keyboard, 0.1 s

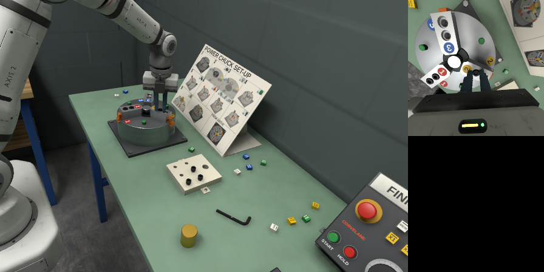R -95 480 827, 0 100 1, 100 0 3, 15. Base. Camera 1474, 7 58 81, 99 -12 0

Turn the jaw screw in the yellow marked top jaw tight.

> e10 x15
